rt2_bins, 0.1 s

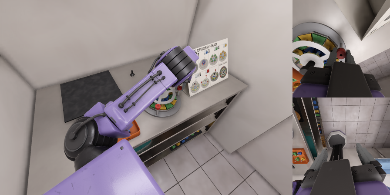R 388 -170 385, 0 0 -100, 0 -100 0, 94. L 621 378 91, 0 0 -100, 53 -85 0, 29. Base. Head 52 48. Camera 99 62 629, 41 53 -74, 79 -62 0

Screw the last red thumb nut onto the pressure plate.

0 128 128 128 128 128 128 0 128 128 128 128 128 90 254 128 128 128 128 128
